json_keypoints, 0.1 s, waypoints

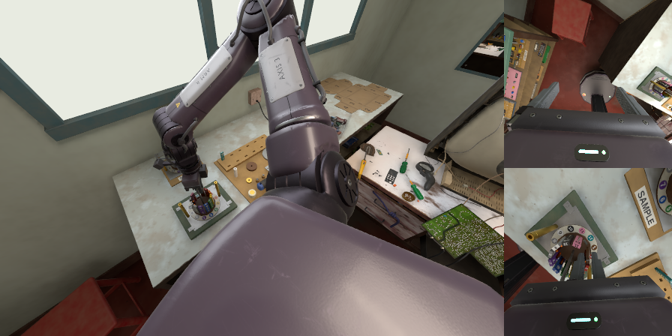R 410 -284 88, 0 0 -100, 59 -81 0, 13. L 494 180 335, 0 0 -100, 0 -100 0, 110. Base. Head -63 50. Camera 90 -70 612, 28 -57 -77, -89 -45 0
{"right": {"points": [410.4, -283.3, 207.6, 400.5, -270.3, 87.6, 419.8, -296.7, 87.6]}, "left": {"points": [494.8, 179.7, 455.5, 494.5, 114.8, 335.4, 494.5, 244.8, 335.5]}, "base": [0.0, 0.0, 0.000], "head": [-1.106, 0.880]}

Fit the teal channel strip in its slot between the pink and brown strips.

{"right": {"points": [410.2, -284.1, 218.9, 400.5, -270.3, 98.9, 419.8, -296.7, 98.8]}, "left": {"points": [494.3, 180.0, 455.5, 494.2, 115.0, 335.5, 494.1, 245.0, 335.5]}, "base": [0.6, 0.2, 0.001], "head": [-1.105, 0.879]}
